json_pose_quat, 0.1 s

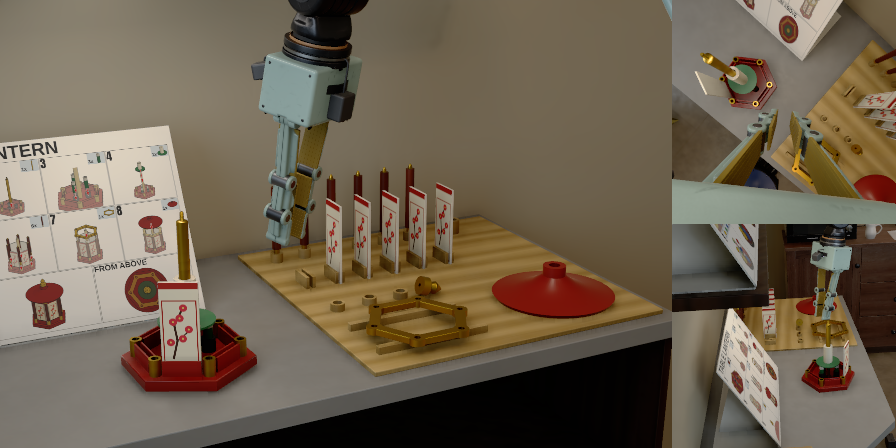R 780 272 188, 15 12 -98, 54 -84 -2, 26. Camera -580 852 675, 86 -41 -31, -44 -90 0
{"arm": {"position": [0.780, 0.272, 0.188], "rotation": [0.036, -0.955, -0.280, -0.091], "gripper": 0.026}}

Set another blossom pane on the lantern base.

{"arm": {"position": [0.816, 0.214, 0.173], "rotation": [0.017, -0.979, -0.183, -0.088]}}
